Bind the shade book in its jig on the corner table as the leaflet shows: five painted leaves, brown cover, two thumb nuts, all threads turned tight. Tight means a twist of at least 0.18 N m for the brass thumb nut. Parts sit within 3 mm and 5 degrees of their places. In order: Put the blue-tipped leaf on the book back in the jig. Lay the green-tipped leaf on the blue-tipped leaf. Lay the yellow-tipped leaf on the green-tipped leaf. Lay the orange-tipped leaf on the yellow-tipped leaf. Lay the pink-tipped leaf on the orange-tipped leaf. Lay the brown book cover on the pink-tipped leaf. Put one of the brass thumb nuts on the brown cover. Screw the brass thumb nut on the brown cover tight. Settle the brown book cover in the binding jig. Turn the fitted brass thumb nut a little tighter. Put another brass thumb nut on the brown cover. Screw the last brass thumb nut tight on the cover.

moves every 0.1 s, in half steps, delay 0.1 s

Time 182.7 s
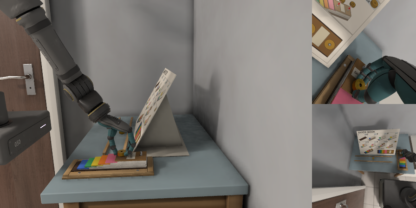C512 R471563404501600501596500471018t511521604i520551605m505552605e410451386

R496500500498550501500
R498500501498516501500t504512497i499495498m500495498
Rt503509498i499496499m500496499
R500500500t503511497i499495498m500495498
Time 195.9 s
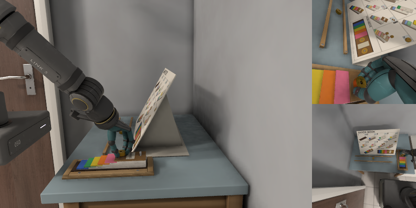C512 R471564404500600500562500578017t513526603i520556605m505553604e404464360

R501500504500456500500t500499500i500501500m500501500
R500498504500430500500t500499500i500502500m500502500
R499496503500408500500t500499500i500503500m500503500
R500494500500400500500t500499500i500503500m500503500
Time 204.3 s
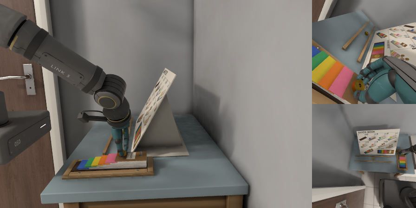C512 R471563405500600499514501599016t508522604i521551605m505551604e409472357

Rt509522493i497487496m500490496
Rt509524491i497486495m500489495
R500500500500512500500t510525491m499489495
R499502498500532500500
R499500498500540500500i497486494
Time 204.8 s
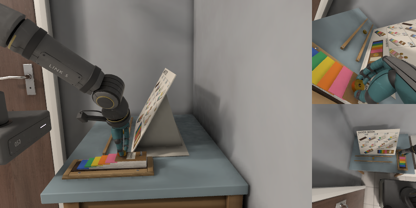C512 R471563405500600500518500598016t508523604i521551606m505551605e408471357

R499500498500530500500
Rt513524491
hold
Rt515525491
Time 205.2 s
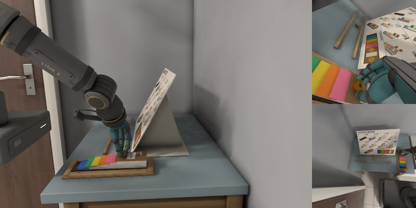C512 R471563405500600500533500595015t506523603i521550605m505552605e406469357

hold
R500500500500498500500t509513497i498493498m500494498
R500500500500494500500t499500500i500499500m500499500
R500500500500474500500t500499500i500501500m500501500
R501500497500446500500t500498500i500501500m500501500
R501500497500420500500t501498500i500502500m500502500
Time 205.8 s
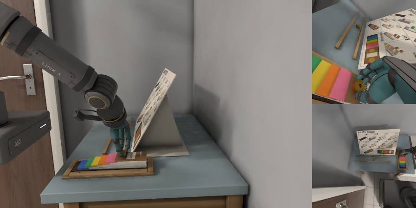C512 R471563405500600500525500597018t505521603i521552606m505553605e408471357

R501498497500408500500t501498500i500502500m500503500
R499498498500420500500t503494500i500510499m500508500
R499498498500450500500t505495501i500510499
Rt505498501i499508499
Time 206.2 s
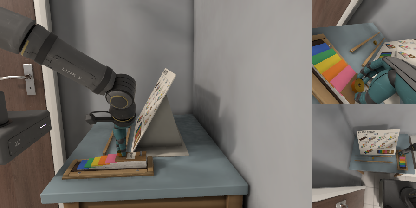C512 R471563404500600500477500597028t507518604i521558605m505558605e415478359

Rt504500501i499502500
hold
Rt502501500
Rt501507500i500496500m500495500
Rt501506500i500496500
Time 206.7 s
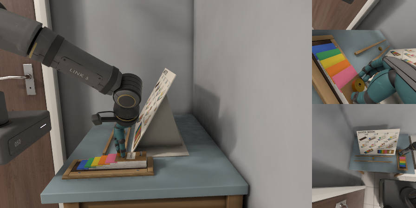C512 R471563404500600500472500596032t512517605i520562605m505561605e415478359

Ri500496500
Ri500496500m500495500
Rt500499500i500496500m500495500
Ri500496500m500495500
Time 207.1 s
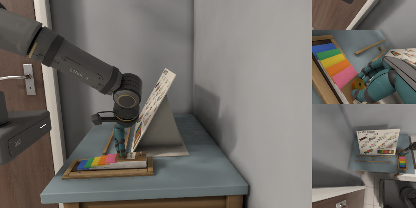C512 R471563404500600500472500596022t513521605i520557605m505556605e415478359

Ri500496501m501500500
Ri500496500
Rt500502500i499500500m500498500
Rt501511497i499496498m499493498
Rt502517495i499493497m499491496
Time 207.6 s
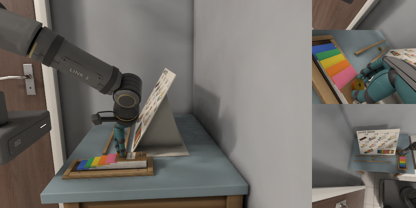C512 R471563404500600500472500596019t513522604i520554605m505554606e415478359

Rt502518495i499491497m500490496
R502500499500512500500t501518495m500490496
R502502499500534500500
R502502499500556500500
R500502500500568500500
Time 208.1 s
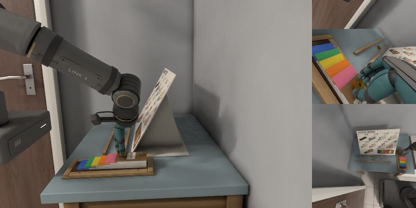C512 R471563404500600500482500598018t512523604i521553605m505553605e413476358

R500502500500560500500
R500502500500538500500t505517495
Rt507520494i498491497m499490496
Rt509522492i498490496m499488494
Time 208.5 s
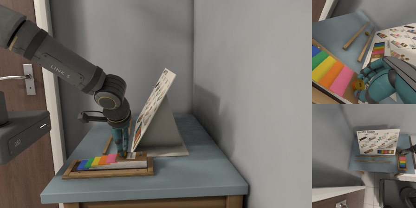C512 R471563404500600500513500599017t508524604i521552605m506553605e409472357

Rt509524491i497489496m499487494
R500500500t510524491
R500500500501510502500
R500500500500528500500i498488496
R500500500500534500500
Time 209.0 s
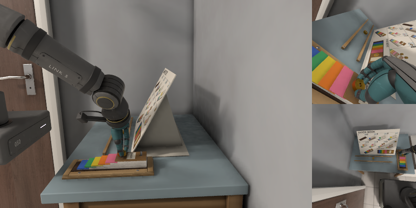C512 R471563404500600500516500599016t508524604i520553605m505552605e408472357

R500500500500526500500
Rt512524491
hold
hold
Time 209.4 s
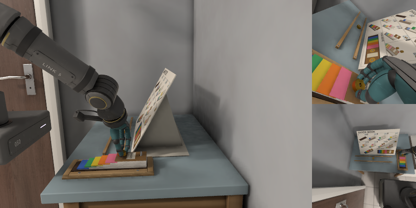C512 R471563404500600500529500596015t507524604i520552605m505553605e407470357

R501500497500510500500t514524491
R501500497500516500500
R499500498500516500500t515524491
hold
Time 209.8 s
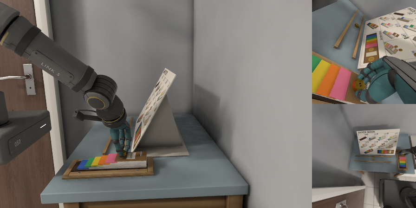C512 R471563404500600500535500594015t507524604i520552605m505553605e406469357

Rt516524490
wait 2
Rt509513497i499494498m500493497
Rt499500500i500499500m500499500
Rt500499500i500501500m500501500
Rt500498500i499502500m500501500
Rt502498500i499502500m500502500
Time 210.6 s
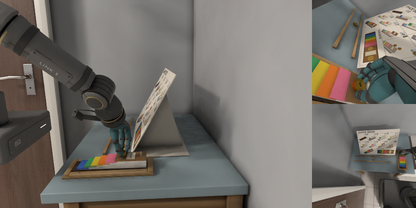C512 R471563404500600500536500593019t505523604i521554605m506554606e406469357

R502500499t501497500i500503500m500502500
Rt504491500i500509500m500509499
Rt504491501i500513500m500511500
Rt505493501i500509500m500508500
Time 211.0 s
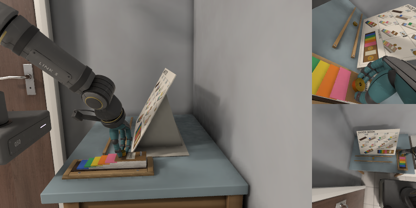C512 R471563404500600500536500593030t508518604i520560605m506560605e406469357

Ri500504500
Rt502499500
Ri500499500
R500486500
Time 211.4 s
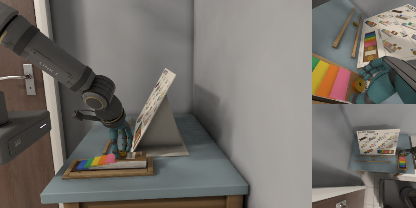C512 R471563404500600500536500593040t512513604i520566605m506565606e406469357

R501462502
R496448519503502492500
R489452551512504481500
R482472582518504469500
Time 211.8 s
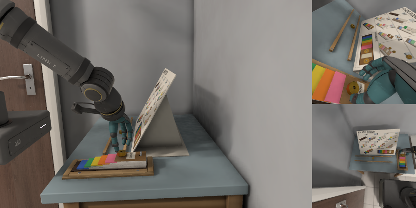C512 R471557407504600502537497593040t512513604i520566605m506565606e402465358

R479490602524506463500
R479502613526506460500
R478506622524506461500
R479508630517504466500
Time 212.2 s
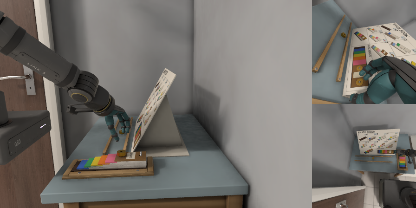C512 R468556425525596515537477590040t512513604i520566605m506565606e400472352

R482510637510502475500
R483512641503498484500
R484512645496498491500
R485512641492492497500e597480615
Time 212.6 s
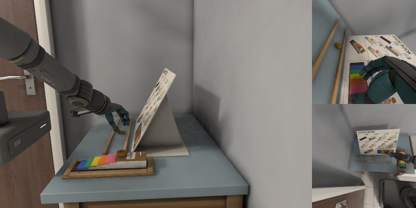C512 R465557449536592518534469589040t512513604i520566605m506565606e414475359

R488510633489486504500e580470626
R493510612485478512500e558466624
R497508587483472522500
R501506566482468526500
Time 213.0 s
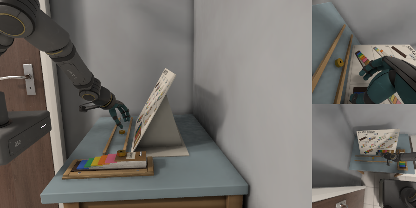C512 R464560469530595514526478594040t512513604i520566605m506565606e425470380

R502504555481466529500
R503504552481464529500
R503504552481464529500
R503502548482468526500
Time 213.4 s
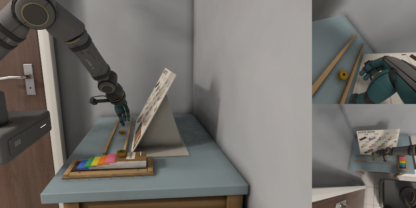C512 R463561478511599507509492599040t512513604i520566605m506565606e427465398

R502502540485474523500
R500502528489482515500
R499502515493490509500
hold
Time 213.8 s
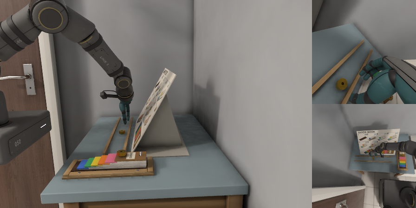C512 R463561483500600500496500600040t512513604i520566605m506565606e429467408

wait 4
R501498497
hold
hold
R489512498
R477528496
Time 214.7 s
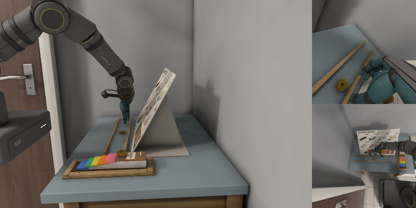C512 R463562483500600500496500600040t512513604i520566605m506565606e429467409

R471544498
R478550498
R487548499
R495542498
